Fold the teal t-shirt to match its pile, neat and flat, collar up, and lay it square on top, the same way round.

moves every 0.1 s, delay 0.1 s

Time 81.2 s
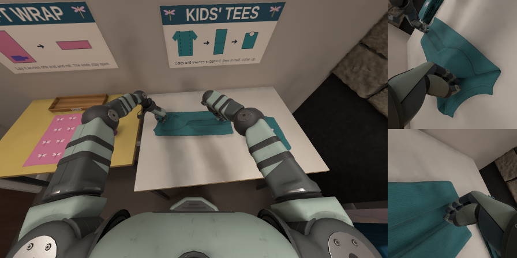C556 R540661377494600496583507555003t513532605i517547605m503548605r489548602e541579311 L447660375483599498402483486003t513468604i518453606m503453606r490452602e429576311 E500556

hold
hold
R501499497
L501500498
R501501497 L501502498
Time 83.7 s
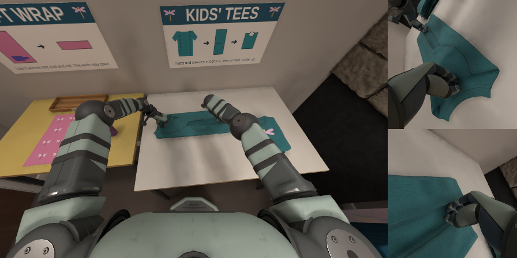C556 R540666381495600495578507563003t512531604i518546605m504547605r490548602e539584311 L448665369482598496404482477003t513468604i517453605m503452605r490452602e428571311 E500556

R500501504500493500500 L504502482499494501500e495487498
R500501504500493500500i500503500 L504502482499494501500e497488498
R500501505500493500500 L504502482499494501500e498489498
R500501505500493500500i500503500 L504502482499494501500
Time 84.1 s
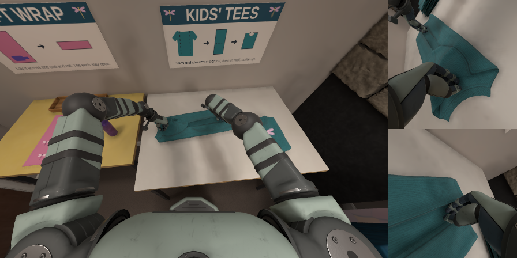C556 R540666383495600495571507570003t512531605i518547605m503547605r490548602e540584311 L450665363482598494407481469003t513468604i518453605m503452605r490452602e426564310 E500556

R499501504500493500500 L505502481499493502500i500495501
R498501504500493500500 L505502481499493502500
R499501504500492501500t501500499m499502501 L506502482499493501500
R498501504500492501500i501502501 L505502482499493501500
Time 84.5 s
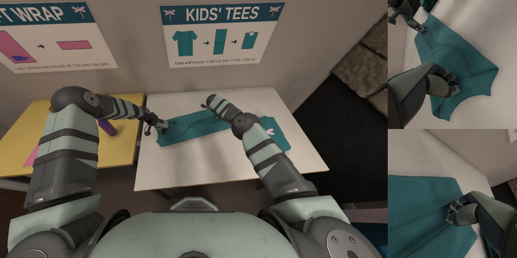C556 R539666386496600494565507576003t512532605i517548605m504547605r490548602e540584311 L452665357481598492410479461003t513468604i518453605m503452605r490452602e426558309 E500556

R498501504500493500500 L506502482499494501500
R497500504500493500500t500499500 L506502482499494501500
R497501503500493500500m500502501 L506502483499493501500
R497501503500493500500i500501501 L507502483499493501500
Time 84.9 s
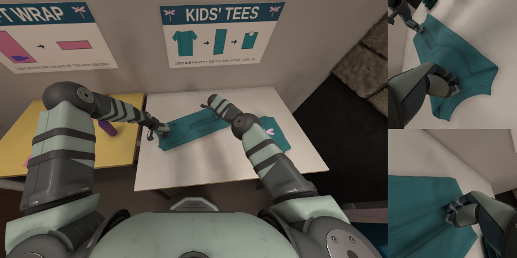C556 R538666389496600494555507583004t513532604i518548605m503548605r490548602e540585311 L454665349481598489415478452003t513468604i517453605m503452605r490452602e426554308 E500556

R497501502500493500500m501502501 L507502483499494501500
R497501502500493500500 L507502484499495501500i501495502
R497501502500494501500 L507502485499495501500
R497501501500494501500 L507502486499495501500
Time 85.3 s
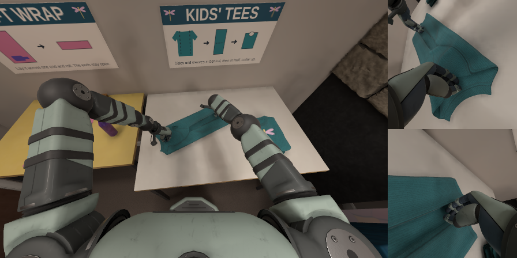C556 R536666391497600494547507588004t513531604i518548606m504548606r490548602e540586311 L457665344481597487420477445003t513468604i518453605m503452605r490452602e426551308 E500556

R497501500500494500500 L506502486499495501500
R497501500500495500500i500501500 L506502487499495501500
R496501500500495500500 L506502488499495501500
R497501499500495500500 L505502489499496501500
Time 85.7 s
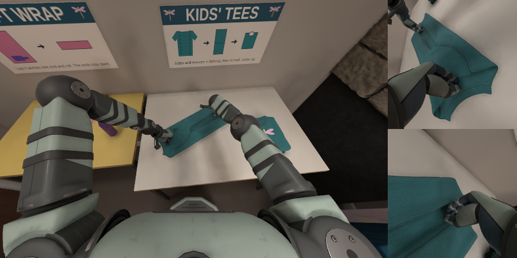C556 R535666392498600494540507592004t513531604i518547606m504548606r490548602e540586311 L460664339481597485424476439003t513468604i518453606m503452605r490452602e427550307 E500556

R498501499m499501500 L504503491499497501500i501495501
R499501498500498501500 L502503494
hold
L500502497
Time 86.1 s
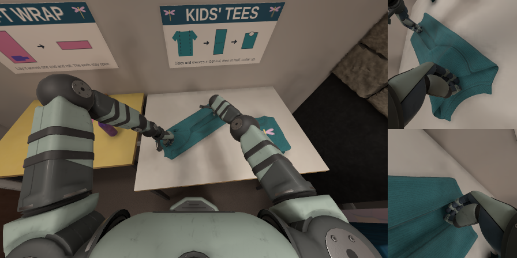C556 R534666393497600494536507593004t513531604i518547605m503548605r490548602e539587311 L461665337481597484427475436003t513468604i518453605m503452605r490452602e428549307 E500556

Ri499501500 Li500494501
R500501497m500501501 L501502496
R499501498500498500500 L503502492500498501500
R498501499500496500500 L505502489499496501500
R497501499500495500500m501501501 L506502489499496501500
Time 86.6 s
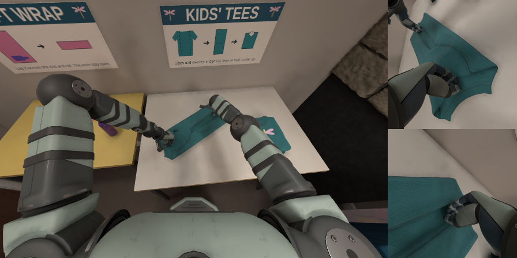C556 R534666393498600494535507594004t513531604i517547605m503547605r490548602e540587310 L462665336481597484428475436003t513468604i518452605m503452605r490452602e429549307 E500556

R496501499500495500500i501502501 L507502488499496501500
R496501500500495500500 L507502488499495500500
R495501500499494500500 L508502487499495500500i501495502
R495501499499494500500i501501500 L508502487499495501500m500501500e505503502
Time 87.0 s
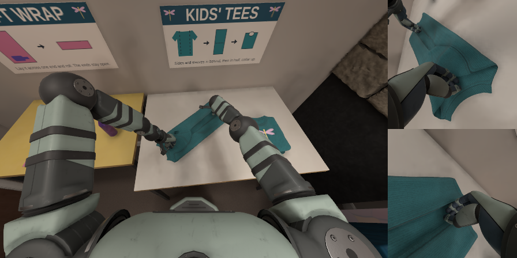C556 R532666395498600494528506596004t513531604i517548605m504547605r490548602e538588310 L465665332482597482432474431003t513468604i518452605m503452605r490452602e430548308 E500556

R494501498500494500500e501500500 L508502487499495501500i501496502e505502502
R495501498500494500500e504497502 L509502487499494501500e507503503
R495501498500494500500 L509502486499494501500i500495502
R494501498500494501500m499502500 L510502486499494501500m500499500
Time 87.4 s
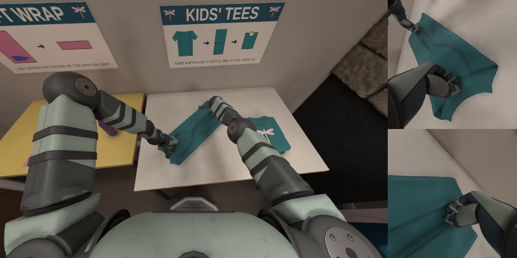C556 R530666395499600493520507598004t513531604i518547605m504547605r490548602e538589310 L468665328483596480437474427002t513468604i518453605m503453605r490452602e432548308 E500556

R494501498500493501500i500501500 L510502486499494501500
R495501498499493500500 L510502486499494501500
R494501498499493500500t500501500i499500500m500500501r500498500 L510502486499494501500
R493500497500493500500t501506498i499497499m500498499r500495500 L510503487498494501500
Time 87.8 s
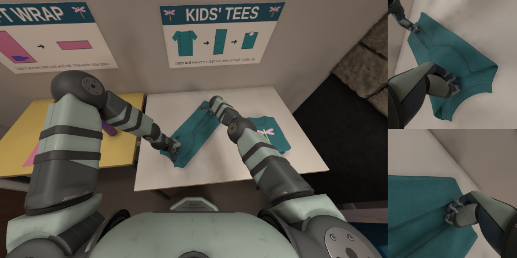C556 R527666396500600493510507599004t513531604i518547605m503548605r490548602e537590309 L473664323484596477445472421003t513468604i517453606m503453605r490452602e436547308 E500556

R493500497500493500500t501509497i499495499m500497499 L511503487498494501500i501494501
R493500497500493500500i500496499e500501500 L511502486499494501500
R493500497500494501500t500504499e501499501 L512502486499494500500
R493500496500494501500t500502499i500499499r500499500e502499501 L512502487499494500500
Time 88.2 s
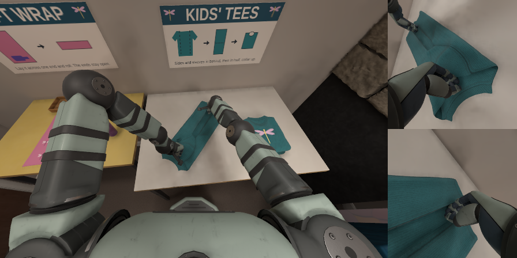C556 R524666396501600493500507600000t513536603i517545604m503545604r489543602e537591309 L477664318485596475453471417002t513468604i518453605m503453605r490452602e442547309 E500556

R493500496500493500500t500501500i500499500m500501501e500501500 L511502488499494501500
R493500496500493500500t500500501 L511502488499494501500
R492500496500493500500i500500501 L512502487498494501500
R492500495500494500500t501500500r500499500 L512502487498494501500
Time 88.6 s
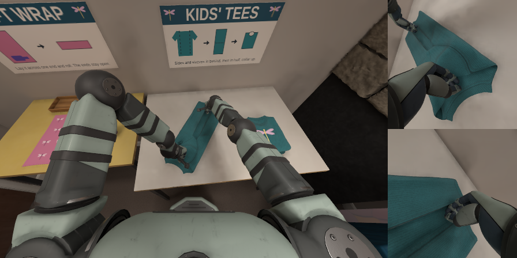C556 R521666396501600493490507599000t513535603i517545604m503545604r489542602e537589310 L482664314487595473460470413003t513468604i518453605m503453605r490452602e448548309 E500556

R492500495500494500500m500500501r500498500 L512502488499494500500i501494502m500500501
R493500495500494500500 L511502489499495500500
R493500495500494500500t500499500 L511502489499495501500
R493500494500494500500 L512502489499494501500
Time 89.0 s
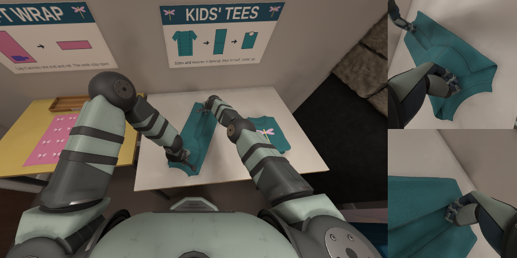C556 R518666396502600493481507598000t513534604i517544605m503544605r489541602e537589310 L487664310490595470468469411003t513468604i518453605m503453606r490452602e454548309 E500556

R493500494500493500500 L512502489499494500500
R493500494500494501500 L511503490499495500500i500493501
R493500494500494500500 L511503490499495501500
R493500494500494500500i500501500 L511502491499495501500
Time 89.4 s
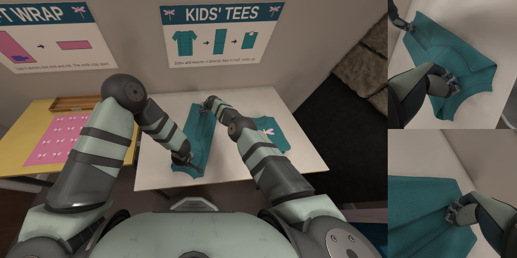C556 R514666394502600494472507596000t513533604i517544605m503544605r489540602e538587310 L492664306492595469475468409002t513468604i518453605m503453606r490452602e460549308 E500556

R493500494500494500500 L511502491499495500500
R493500493500495500500 L511502491499495500500e506509501
R493500493500495500500 L510502491499495500500i501494502e504511502
R494500494500495500500 L510502492499495500500m499499499e504512502
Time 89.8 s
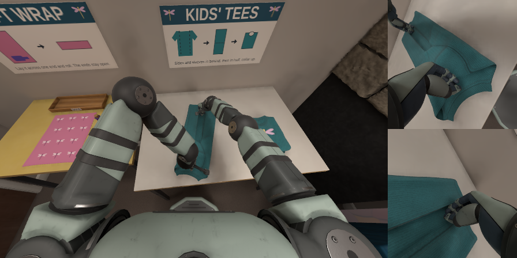C556 R511666393503600494464507593000t513533604i517544605m503544605r489540602e538586311 L497664303494594467483467407003t513468604i517452605m503453606r490452602e465551307 E500556

R494500494500495500500 L510502492499495500500e504511502
R495500492499495500500 L510502491498496500500i501494502e505512501
R495500491499495500500 L510503490499496500500m500499500e505511501
R495500491500496500500 L509503490499496500500m500499501e505512501
